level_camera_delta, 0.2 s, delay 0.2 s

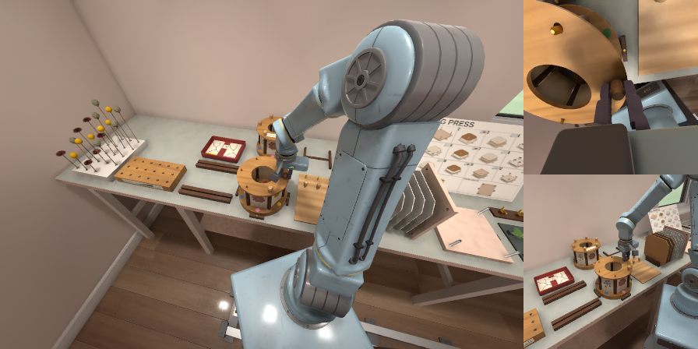R 78 500 439, 0 100 1, 98 0 -21, 17. Base. Head -18 49. Camera 1458, 0 75 66, 100 0 0

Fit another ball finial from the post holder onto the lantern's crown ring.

R500510500500500500483 B500500500
